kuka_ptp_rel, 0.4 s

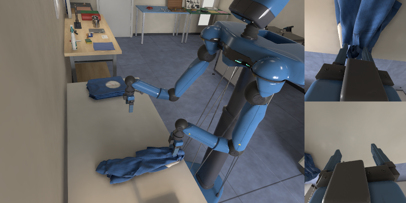R joints 21 19 92 0 -111 -21, 513 -380 141, 0 0 -100, 0 -100 0, 94. L joints -38 -10 114 -2 -101 35, 324 35 76, 6 -1 -100, -5 -100 0, 47. Torso joints 755. Base. Camera 806 724 1061, -32 -74 -60, -94 32 10

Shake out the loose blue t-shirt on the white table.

L: PTP_REL {A1 3.80, A2 4.15, A3 -3.18, A4 1.20, A5 -3.59, A6 -6.25}
